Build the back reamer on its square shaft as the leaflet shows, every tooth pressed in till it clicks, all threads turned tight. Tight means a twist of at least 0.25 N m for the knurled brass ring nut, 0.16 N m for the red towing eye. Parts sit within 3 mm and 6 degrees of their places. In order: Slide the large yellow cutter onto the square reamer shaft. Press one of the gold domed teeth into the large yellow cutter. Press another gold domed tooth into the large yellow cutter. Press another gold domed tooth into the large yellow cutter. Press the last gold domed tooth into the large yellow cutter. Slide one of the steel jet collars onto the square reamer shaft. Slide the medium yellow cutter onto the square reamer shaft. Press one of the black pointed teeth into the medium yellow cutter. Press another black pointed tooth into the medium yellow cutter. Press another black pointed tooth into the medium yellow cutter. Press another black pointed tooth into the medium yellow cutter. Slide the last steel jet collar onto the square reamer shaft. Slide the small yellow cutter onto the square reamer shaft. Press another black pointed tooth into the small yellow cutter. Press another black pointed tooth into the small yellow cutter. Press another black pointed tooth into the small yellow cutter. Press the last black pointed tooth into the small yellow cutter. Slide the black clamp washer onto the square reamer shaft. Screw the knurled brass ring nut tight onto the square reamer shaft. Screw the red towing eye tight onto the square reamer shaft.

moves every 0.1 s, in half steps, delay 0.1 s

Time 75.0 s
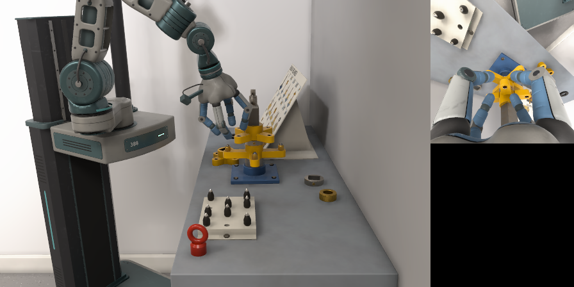C517 R508574543526595519520476595048t500468657i534500658m500535657r465500658e433471534

R516548410498506506500t500505500i494500500m500495500r505500500
R525550414492508514500t500504500i495500500m500495500r505500500
R530552421482508524500t500503499i495500498m500496498r504500498
R535554431479506529500t500509496i485500494m500486494r514500494
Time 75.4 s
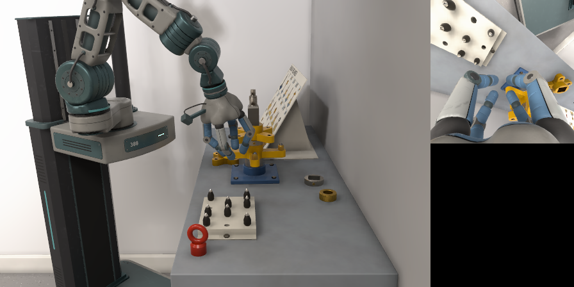C517 R510584523521596516526478594030t500477658i524500658m500526658r474500658e444475527

R534556443477506528500t500504499i494500498m500494498r506500498
R523558458482504522500t500508496i487500494m500487494r513500494
R515556476489502512500t500495502i507500503m500505503r495500503
R507548490
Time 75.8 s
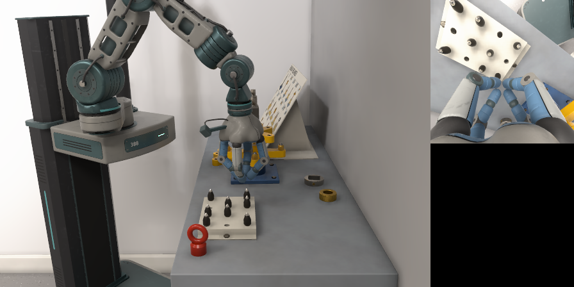C517 R516597510502600503532497595013t500484655i514500654m500516654r484500654e463483524

R502538497t500498503i503500504m500504504r496500504
R502522501497500500500i499500502m500500502r500500502e507516500
R502508501t500504501m500497501r503500501
Rt500505500i496500500m500496500r504500500
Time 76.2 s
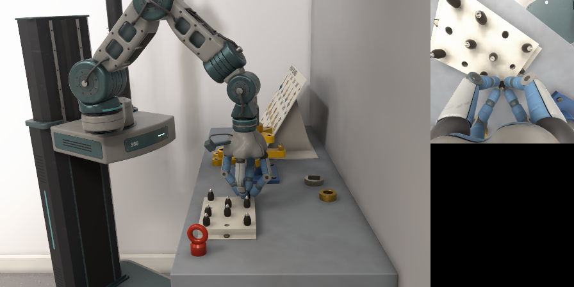C517 R517605509500600500532500595018t500481657i517500657m500519657r481500657e469488523

Rt500505500i495500500m500496500r504500500
Rt500505500i495500500m500495500r505500500
Rt500503498i495500497m500495498r505500498
Rt500511493i483500489m500483490r517500490
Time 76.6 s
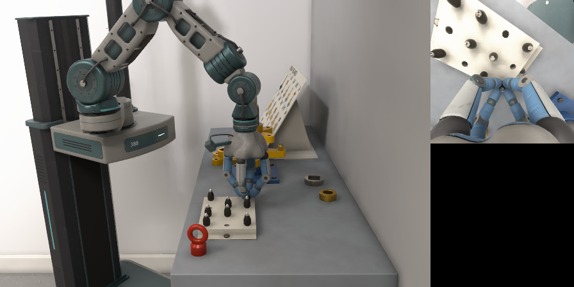C517 R517605509500600500532500595011t500486658i514500658m500516658r484500658e468489523

Rt500518488i472500481m500473481r527500481
R500498500t500520488i470500479m500470479r530500479
R500484500
R500470503t500518489
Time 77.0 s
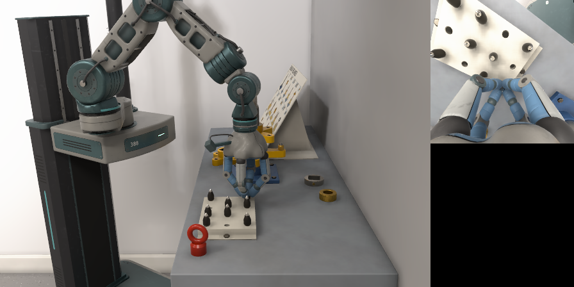C517 R517605509500600500532500595007t500488656i512500656m500514656r486500657e468489523

R507456515
R516446529
R526436546502498501500
R533430561503494502500
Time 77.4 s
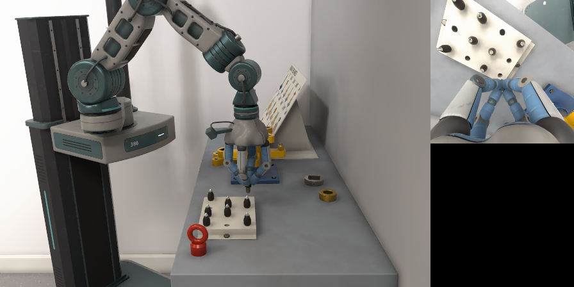C517 R518596512500600500532500595007t500488656i512500656m500514656r486500657e465484526

R536428570503490502500
R538428574502488501500
R538432577502488501500
R539436580502486501500
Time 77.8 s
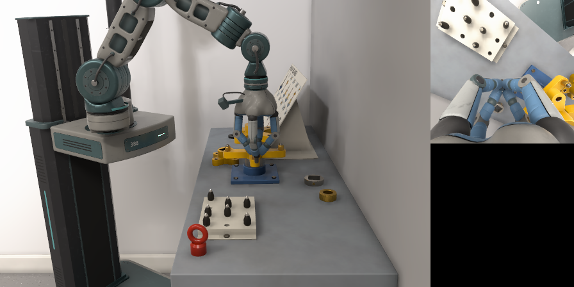C517 R526581526499600501526499596007t500488656i512500656m500514656r486500657e464479533

R539444580502482501500
R537454579502480501500
R530474568500482500500
R520494551500484500500
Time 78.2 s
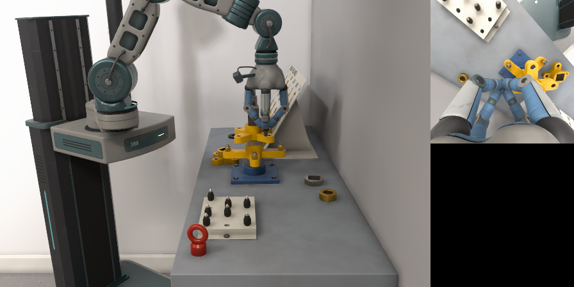C517 R534569543498600502514498599007t500488656i512500656m500514656r486500657e468478540

R510508527
R503516510
R500512500501500498500
R500504500
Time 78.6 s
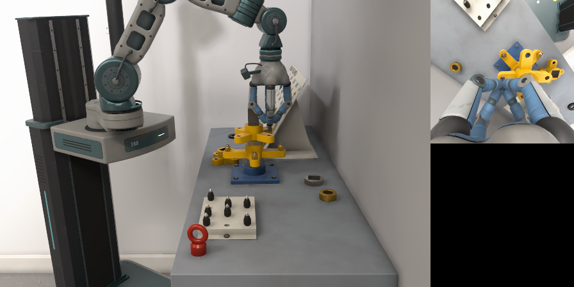C517 R537569550498600501507499600007t500488656i512500656m500514656r486500657e471478543

hold
R500500500
hold
R498506499
R500512500
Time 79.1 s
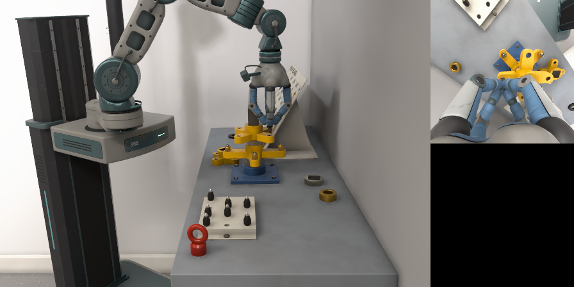C517 R537570550499600502507498600007t500488656i512500656m500514656r486500657e471478543

R500518500
R499522502
R497524500
R500526500t500517490i472501480m500471479r530501479
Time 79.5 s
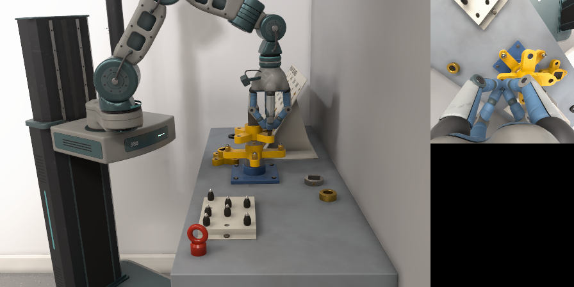C517 R537574551498600502507498600007t500488656i512500656m500514656r486500657e472479543

R500524500
R500526500
R500526500
Rt500518488i471500480m500472480r529500480
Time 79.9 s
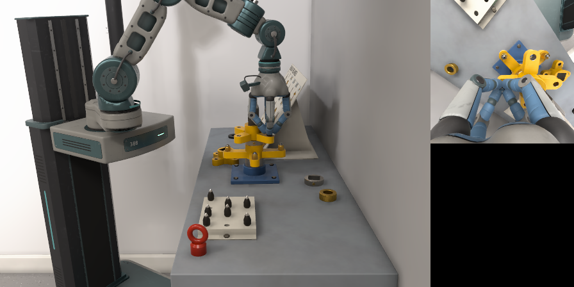C517 R536577551499600502507498600007t500488656i512500656m500514656r486500656e473480543

R502524501500498503500
hold
hold
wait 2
R502512501t500509495i485500491m500485491r515500491
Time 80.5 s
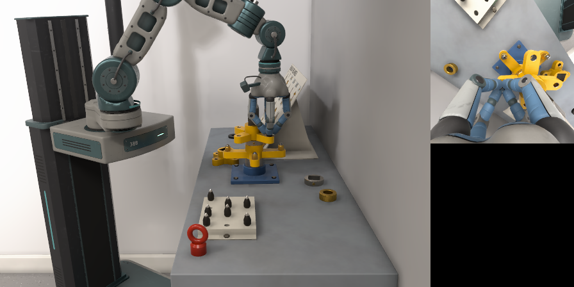C517 R536577550499600502506498600007t500488655i512500656m500514656r486500656e473480543

R502502501t500500501i499500500m500500501r500500501
R502500501t500498500i502500500m500502500r498500500
Rt500496500i504500500m500504500r496500500
R500504500t500496499i504500499m500504499r496500499
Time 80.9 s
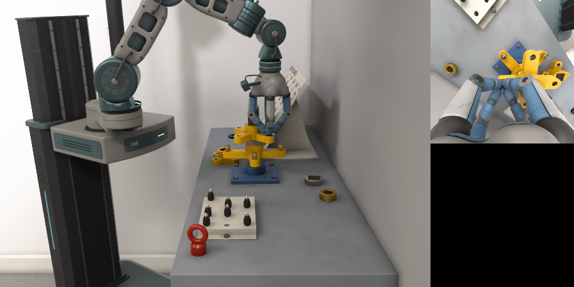C517 R536576551498600502506498600011t500486656i515500657m500516657r484500657e473480543

hold
R500498500
R500482500i502500500m500500501
R498466496500506500500t500498501i503500501m500501501r498500501
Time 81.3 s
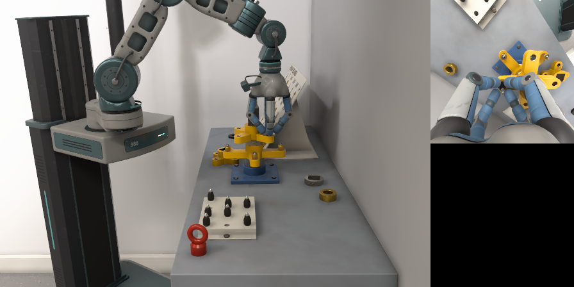C517 R536576551498600502506498600018t500482655i518500656m500519656r481500656e473480543

R485454479500526500500t500497501i503500501m500502501r498500501
R470456459499546502500t500496502i503500501r498500501
R452480436497562500500i502500501r498500501
R439508424497572500500
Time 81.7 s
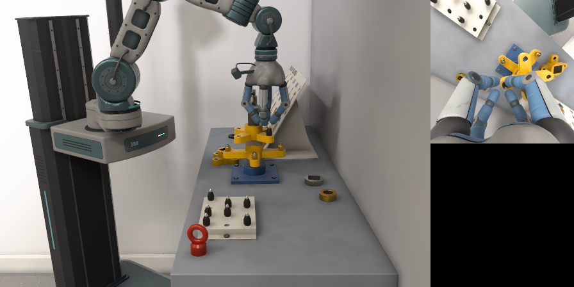C517 R532568545499600502530499595023t500479657i521500657m500521657r479500657e467477541

R432530424499574502500
R431542425499570502500
R432552431497568500500
R431556438498566499500
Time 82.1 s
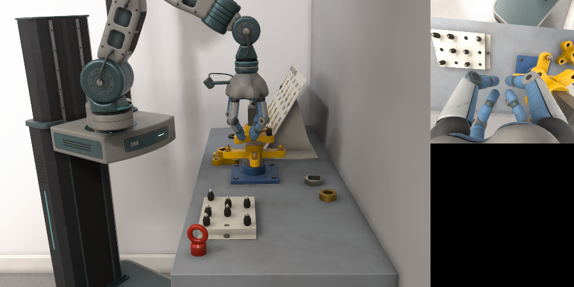C517 R518575528499600501575500567024t500478657i522500657m500521657r478500657e457474535

R431562442498564499500
R431566445499564502500
R432568451499564502500
R439568458498560499500e492516474
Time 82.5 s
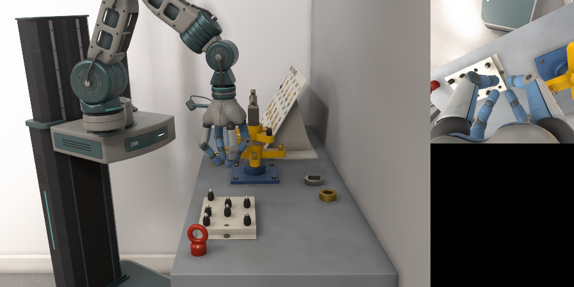C517 R503588516499600501597501524024t500478657i522500657m500521657r478500657e452475530

R454564472498546499500
R470556483498530499500
R487546493500514500500
R495536496500504500500t500505500i495500500m500496500r505500500
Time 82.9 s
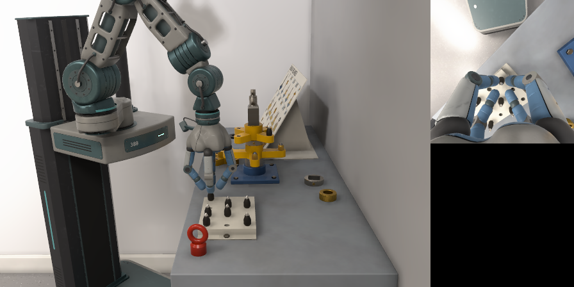C517 R494602511500600500600500493024t500478657i522500657m500521657r478500657e453478525

R498520499
R502508501t500505500i495500500r505500500
Rt500505500i495500500m500496500r505500500
Rt500505500i495500500m500496500r505500500
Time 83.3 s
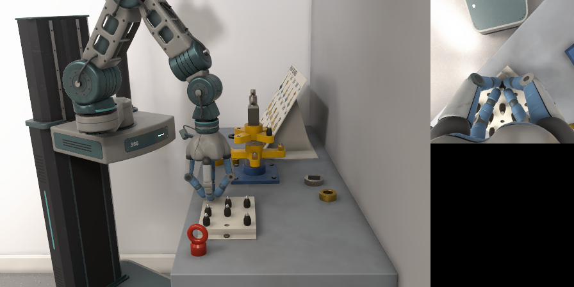C517 R494606511500600500600500493015t500483658i517500657m500518657r483500658e456480524

Rt500505500i495500500r505500500
Rt500504498i494500497m500495498r506500497
Rt500512493i482500489m500483490r518500489
Rt500519487i471500480m500472481r529500480
R500498500t500520487i469500478m500470479r531500478
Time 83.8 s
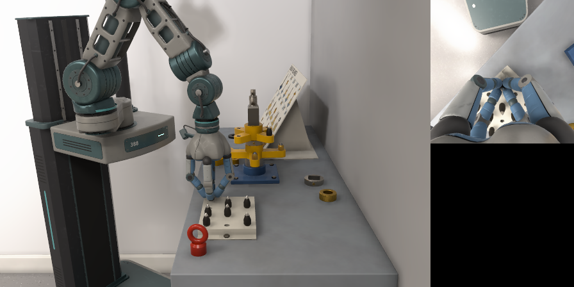C517 R494605511500600500600500493009t500487658i514500658m500515657r486500658e456480524

R500484500
R502468501m500472481
R516456509
R535450520
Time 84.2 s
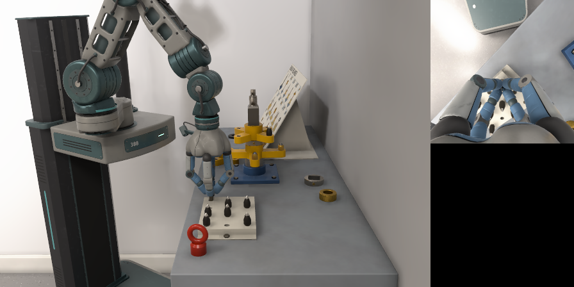C517 R494602511500600500600500493007t500488656i513500657m500514656r487500657e454479525

R557444531
R571440542
R578438546
R580440550
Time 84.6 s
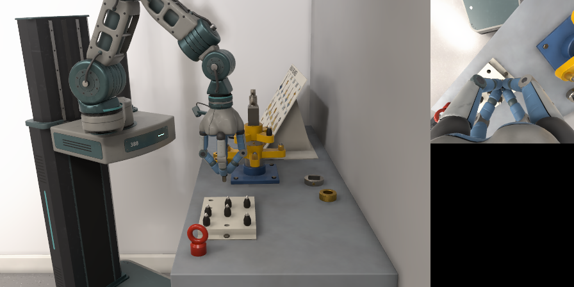C517 R505590517500600500600500493007t500488656i513500657m500514656r487500657e454476530

R580442553
R581444556
R579446557
R577448561499500502500
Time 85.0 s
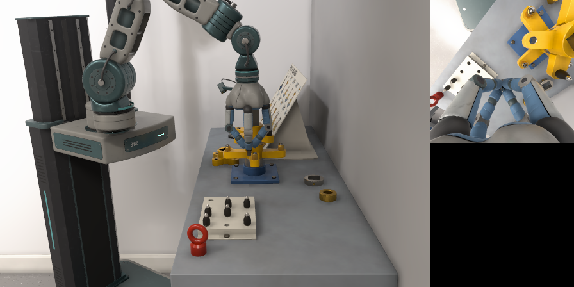C517 R522577528500600500600500493007t500488656i513500657m500514656r487500657e461475535

R576450565
R573452570
R568454576
R560458581
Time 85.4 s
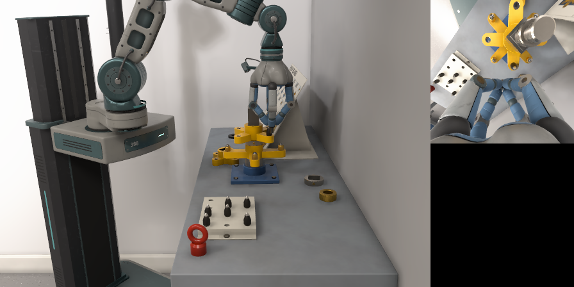C517 R539566542499600499600501493007t500488656i513500657m500514656r487500657e471477542

R545468592499500502500
R523484598
R487510589e504502532
R456532572e480496518
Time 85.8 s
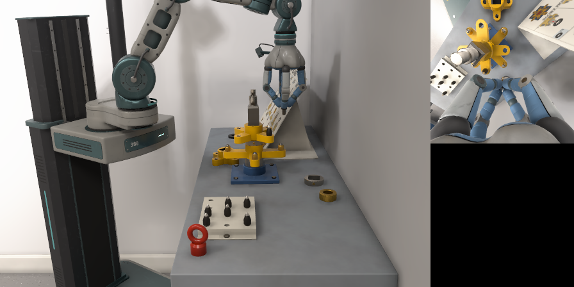C517 R548560561498600499600502493007t500488656i513500657m500514656r487500657e480478552

R447540543500500500500
R456538523
R476532510
R492524501
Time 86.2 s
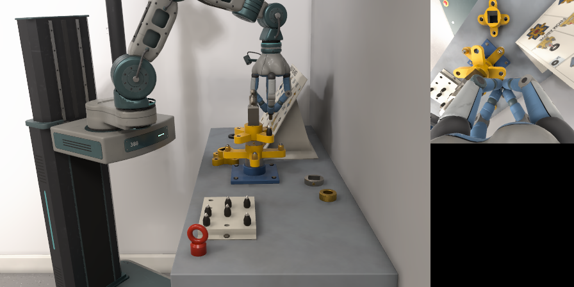C517 R539567572498600498600502493007t500488656i513500657m500514656r487500657e476477554

R498514499
R500504500
hold
hold
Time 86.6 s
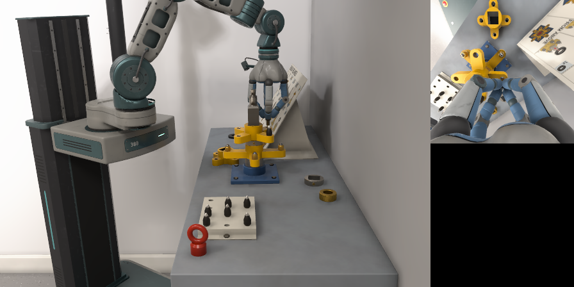C517 R538570572498600498600502493007t500488656i513500657m500514656r487500657e476477554

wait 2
R500502500t500518489i470501479
R500508500
R499514502498500499500
R499520502
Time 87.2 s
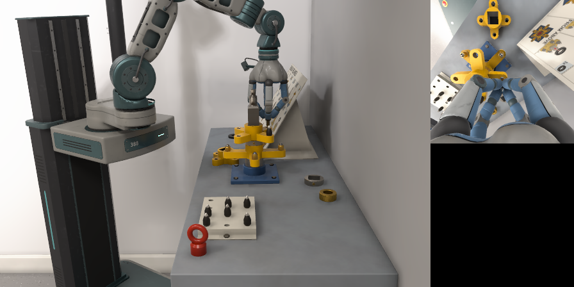C517 R538571573498600498600502493007t500488656i513500657m500514656r487500657e476478555

R498524499
R500526497
R501524498
R500524500
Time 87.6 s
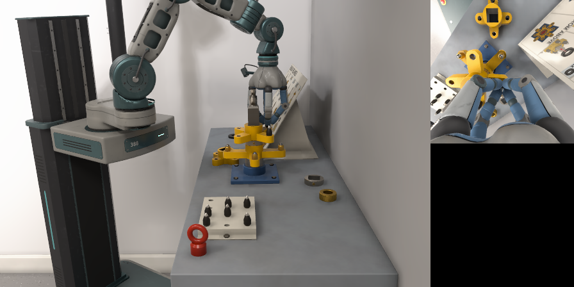C517 R538576572498600498600502493007t500488656i513500657m500514656r487500657e478479555

R500526500
R500526500t500519488
hold
hold
R502524501
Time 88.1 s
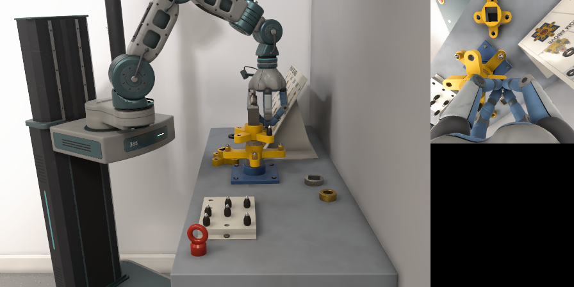C517 R538577573499600498600501493007t500488656i513500657m500514656r487500657e478479555

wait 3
R502512501t500510495i484500491m500485492r516500491
R502502501t500499500i501500500m500500499r501500500
R502500501t500498500i502500500m500502500r498500500
Rt500496500i504500500m500504500r496500500
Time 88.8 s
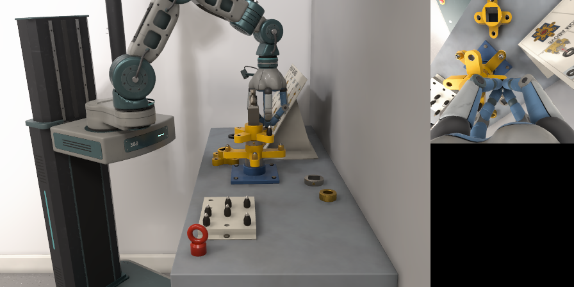C517 R538577573498600498600502493009t500487657i514500657m500515656r486500657e478479555

R500502500t500494500i506500500m500506500r494500499
Rt500493500i507500500m500507501r494500500
Rt500494501m500504501r495500500
R501496498t500497501r498500501
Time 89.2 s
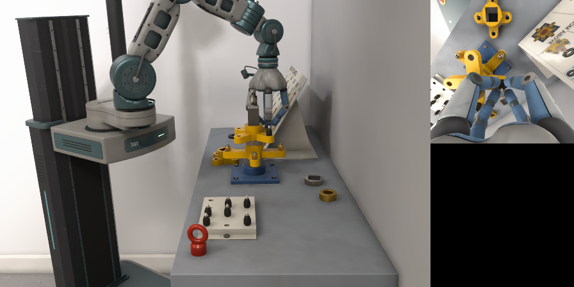C517 R538577573498600498600502493021t500480657i520500657m500520656r480500657e478479555

R501482498t500500501i501500501
R504464501
R522446501
R544440494500496500500
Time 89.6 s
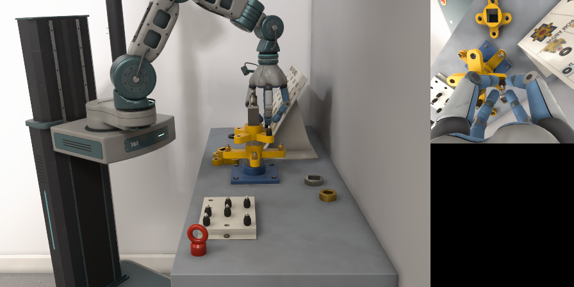C517 R538573573498600498600501493025t500478658i522500658m500522657r478500658e477478555

R559452469501492498500
R560472437503488500500
R534496411503486500500
R502516398502486497500
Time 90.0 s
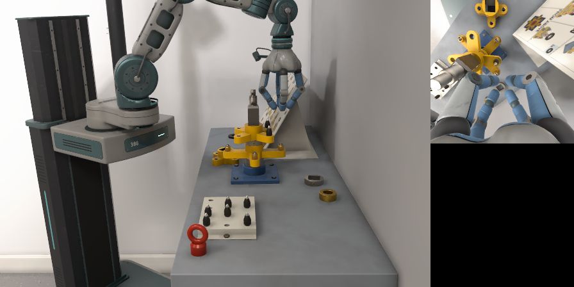C517 R549563566499600499600501498025t500478658i522500658m500522657r478500658e481479554

R478526398502488497500
R465532398500490500500
R459536404500490500500
R452536406498492499500
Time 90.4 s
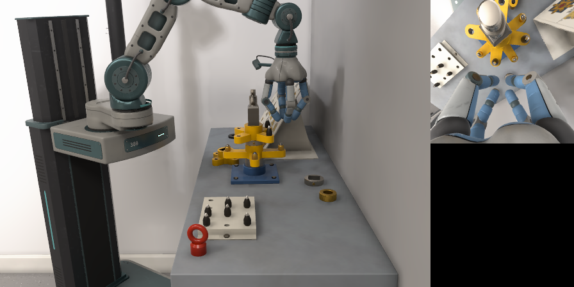C517 R547568544500600500600500508025t500478658i522500658m500522657r478500658e478480543

R448536408498494499500
R446538411500494500500
R444542413500494500500
R443544415500494500500e472510457
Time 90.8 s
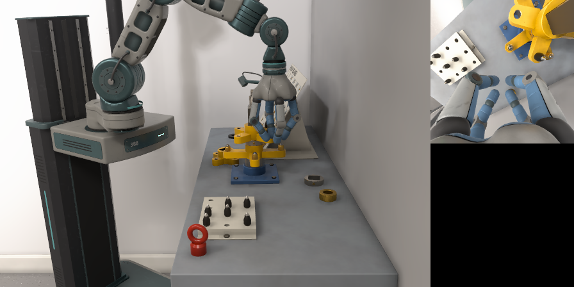C517 R536576524500600500599500513025t500478658i522500658m500522657r478500658e471479534

R443548419499494502500e476514458
R443554425499494502500
R447562430500496500500
R453566439500496500500
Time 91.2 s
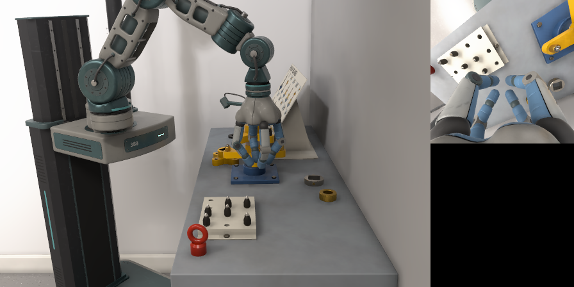C517 R523586507500600500598500518025t500478658i522500658m500522657r478500658e466481525

R468564459
R485558479498500499500
R495550494
R498538499t500506500i494500500m500496501r506500500
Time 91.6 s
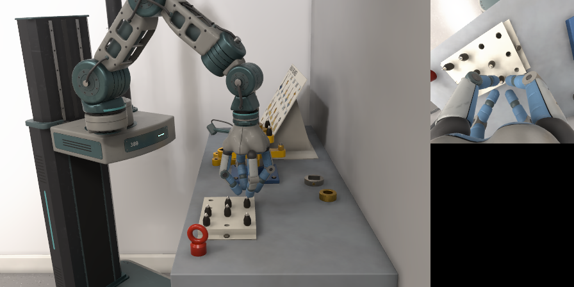C517 R516600498500600500598500520025t500478658i522500658m500522657r478500658e468486519

R500520500
R502508501t500506499i494500499m500495500r506500499
Rt500506500i494500500m500494500r506500500
Rt500505500i494500500m500494500r506500500
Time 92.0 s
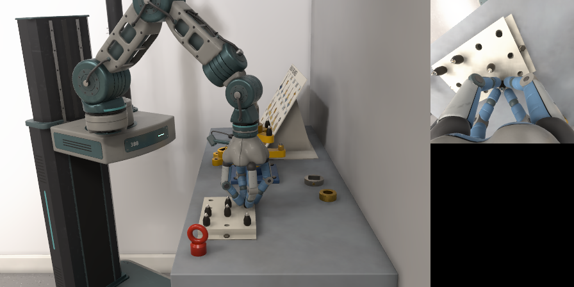C517 R516605497500600500598500520015t500484658i517500658m500519658r483500658e470489518

Rt500501500i499500500m500499500r501500500
Rt500508495i487500493m500487493r512500493
Rt500516490i476500484m500476484r524500484
Rt500521486i468500477m500468477r532500477
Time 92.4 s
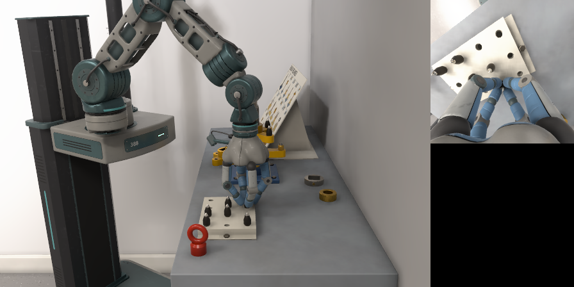C517 R516605497500600500598500520011t500486658i515500658m500516658r485500658e470489518

R500496500m500469478r530500478
R500484500t500519488i470500479m500470479r529500479
R498468503
R492456519500502500500
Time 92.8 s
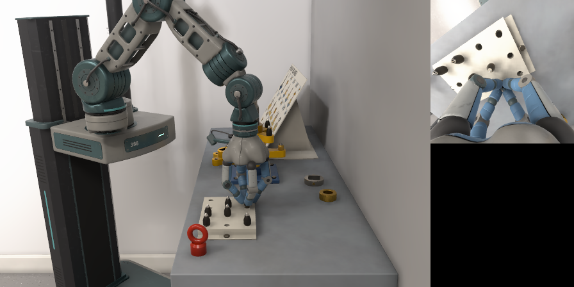C517 R516604497500600500598500520008t500488656i514500657m500515657r487500657e469488518

R485450538500504500500
R476444561500504500500
R470440579500504500500
R468440588502506501500
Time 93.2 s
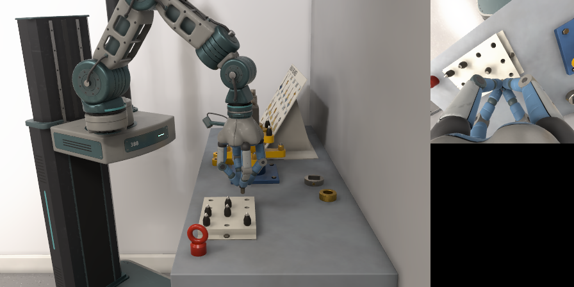C517 R513594505501600500598499517008t500488656i514500657m500515657r487500657e462481524

R469442591502506501500
R471444595500506503500
R474444597500506503500
R477446600502506501500
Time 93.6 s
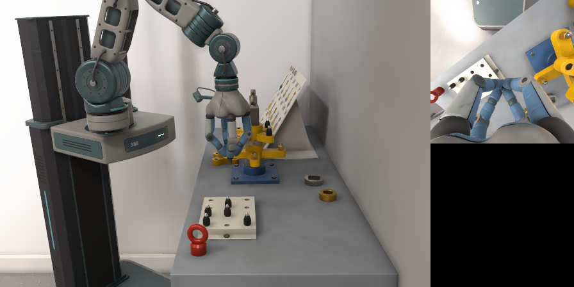C517 R506581525501600499599499513008t500488656i514500657m500515657r487500657e449472534

R480448599502506501500
R485450603500508500500
R493454606500508500500
R502460607500508500500
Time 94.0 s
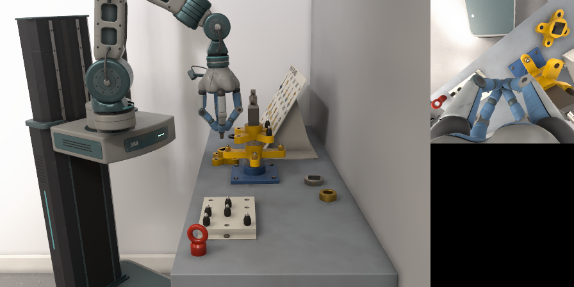C517 R502570546501600499600499508007t500488656i514500657m500515657r487500657e439469539

R515468605500510500500
R540486595500514500500
R559506579501514498500
R559522548501510498500
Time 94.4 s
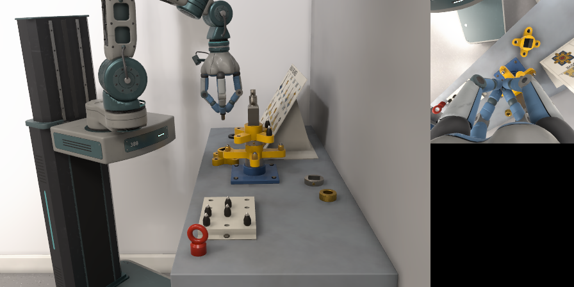C517 R506563568501600498600499500007t500488656i514500657m500515657r487500657e444469543

R548528520501508498500
R528528503
R511524498
Rt500518489i470500478
